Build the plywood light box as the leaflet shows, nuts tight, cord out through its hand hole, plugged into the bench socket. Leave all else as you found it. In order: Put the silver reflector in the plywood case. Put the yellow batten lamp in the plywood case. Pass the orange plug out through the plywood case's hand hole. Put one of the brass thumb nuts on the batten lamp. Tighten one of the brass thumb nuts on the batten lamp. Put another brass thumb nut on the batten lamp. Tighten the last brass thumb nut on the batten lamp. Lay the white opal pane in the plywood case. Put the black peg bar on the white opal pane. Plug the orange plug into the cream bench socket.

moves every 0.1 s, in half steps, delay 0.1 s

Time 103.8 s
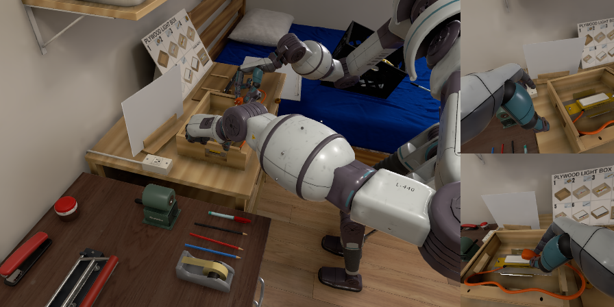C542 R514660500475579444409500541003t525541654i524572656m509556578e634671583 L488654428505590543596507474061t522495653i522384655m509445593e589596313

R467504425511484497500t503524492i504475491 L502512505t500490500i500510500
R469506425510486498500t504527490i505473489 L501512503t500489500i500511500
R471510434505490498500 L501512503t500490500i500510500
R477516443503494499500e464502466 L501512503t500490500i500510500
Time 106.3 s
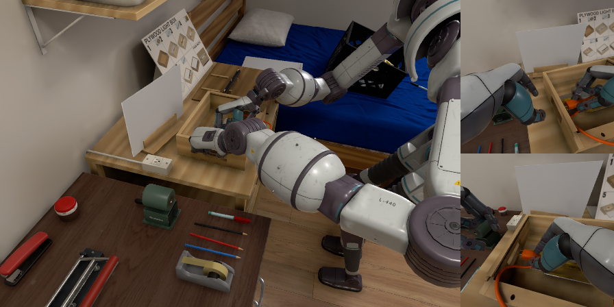C542 R500680463481582447406500534003t525541654i524572656m509556578e616677555 L489667432505590543596507475025t522473653i522411655m509446593e588607316

R492504476499504502500t503517495i503481493
R492504476497502501500t503515496i503483494
R492504476495500502500t502513496i502485495
R492502476494500504500
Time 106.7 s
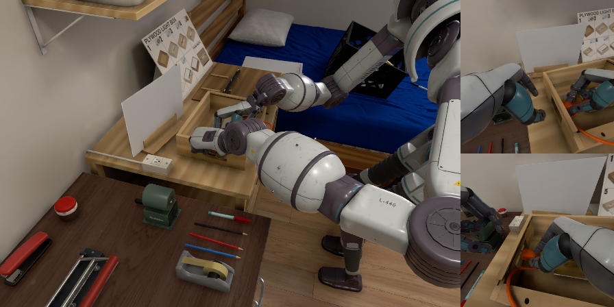C542 R498681458479581445407500536003t525541654i524572656m509556578e616678550 L489667432505590543596507475025t522473653i522411655m509446593e588607316

R493504474491500504500
R493504474491500504500e502506487
R492502476492502503500
R489498478
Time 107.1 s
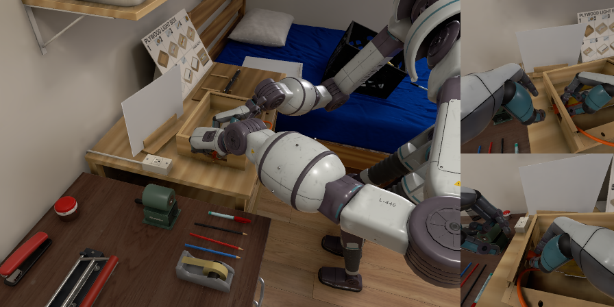C542 R496681452477577441407500536003t525540654i524572656m509556578e616679547 L489667432505590543596507475025t522473653i522411655m509446593e588607316

R489500481497500501500
R493500487
hold
Rt503516496i503484495
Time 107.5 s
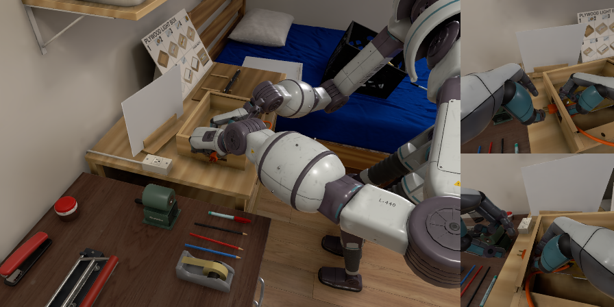C542 R495681450477577440407500536003t524540654i524572656m509556578e615679545 L489667432505590543596507475025t522473653i522411655m509446593e588607316

Rt503519495i503481494
Rt504522493i504478491 L501502503
Rt504524492i504475490 L502512514492504503500
Rt504526491i505473489 L506526528485508503500
L507534535482510504500
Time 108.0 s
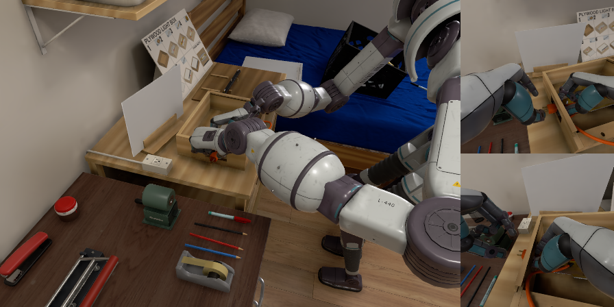C542 R495681450477577440407500536002t524541654i524571656m509556578e615679545 L489669434505592540596507472025t522473653i522411655m509446593e587612319

L507532535482508504500
L505530525487506504500
L503530517
L502532510497502501500
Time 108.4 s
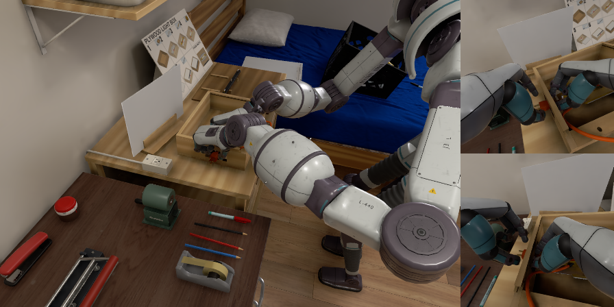C542 R495681450477576440407500536002t524541654i524571656m509556578e615679545 L491676440504595529594507466025t522473653i522411655m509446593e584621324

R499500497 L503530508
L500518504
hold
hold
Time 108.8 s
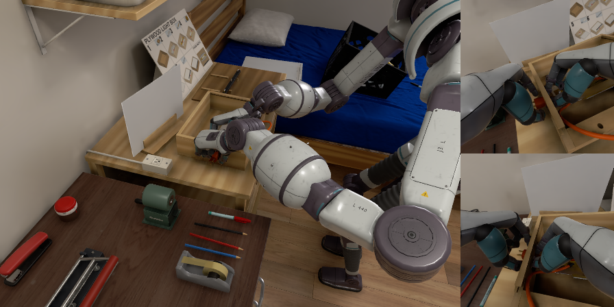C542 R495681450477576440407500536002t524541654i524571656m509556578e615679545 L491681442504596529594506466025t522473653i522411655m509446593e584623325

Lt500498500i500501500
Lt500495500i500505500
hold
Lt500496500i501505500
Lt500496500i501505500
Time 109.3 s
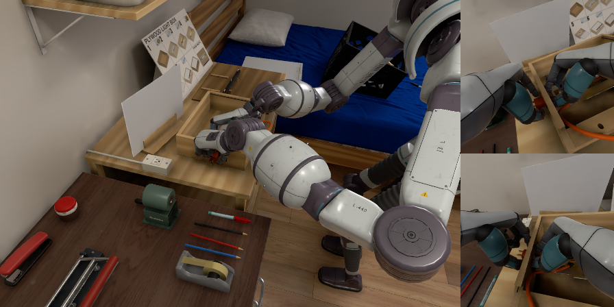C542 R495681450477576440407500536002t524541654i524571656m509556578e615679545 L491681442504596529594506466018t522469653i522415655m509446593e584623325

Li501505500
Rt506526491 Lt500501500i500505500
L500500500i500505500
Li500504500
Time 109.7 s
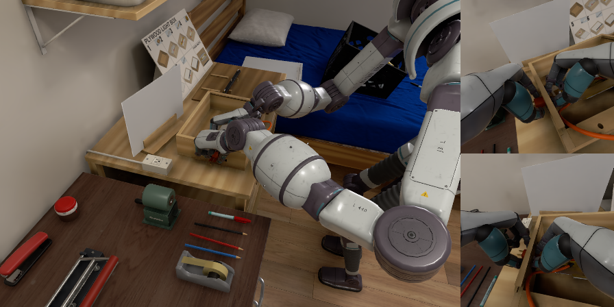C542 R495681450477576440407500536002t525541654i524571656m509556578e615679545 L491681442504596529594506466014t522468653i523420655m509446593e584623325

Li501505500
Li501505500
Lt500494499i501504499
Lt501485497i502512496m500500496
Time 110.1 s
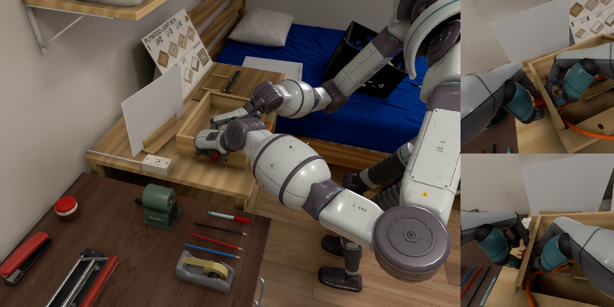C542 R495681450477576440407500536002t525541654i524571656m509556578e615679545 L491681442504596529594506466014t522469653i524424655m509446593e584623325

Lt502477494i503520492
Lt502477494i503522492
Lt502477493i504523491m500500496
Lm500500496
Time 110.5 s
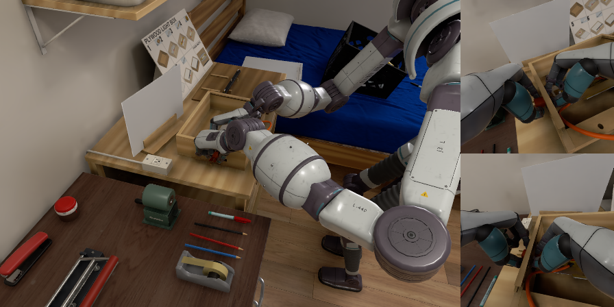C542 R495681450477576440407500536002t525541654i524571656m509556578e615679545 L491681442504596529594506466010t522466653i524425655m509446589e584623325

Lm500500496
Lm500500496
Rt504520494i503480493
Rt501507498i501493498 Lm500500496
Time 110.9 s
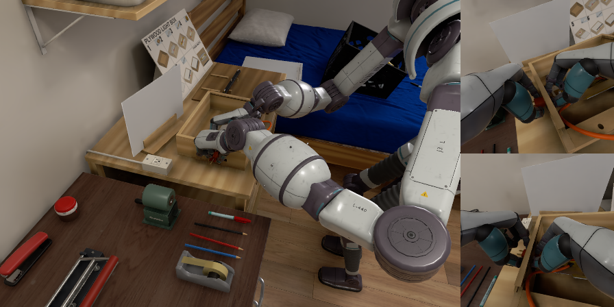C542 R495681450477576440407500536002t525541654i524571656m509556578e615679545 L491681442504596529594506466010t522465653i525425655m509445584e584623325

Rt500499500i500501500
Li503522492m500500497
Rt501499500i500501500 Lm500499497
hold
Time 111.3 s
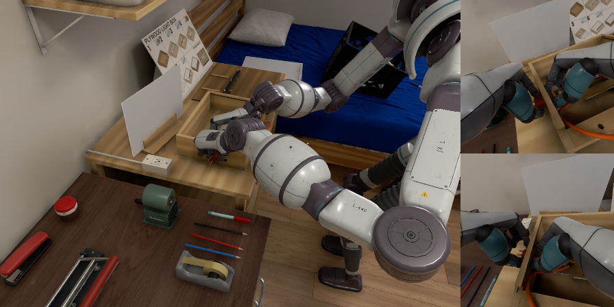C542 R495681450477576440407500536005t524539654i524573656m509556578e615679545 L491681442504596529594506466010t522465653i525425655m509445580e584623325

Rt501497500i500502500
Rt500494500i499508499m500498503
Rt499490499i499512498m500499505
Rt498490499i499508499m500499510
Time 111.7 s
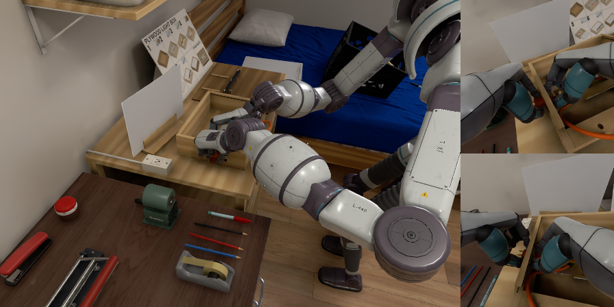C542 R495681450477576440407500536010t523536654i523577656m509555580e615679545 L491681442504596529594506466010t522465653i524425655m509444578e584623325

Rt498492499
Ri500499500m500500504
Rt499500500m500500506
Rt501507500i501495499m500500503
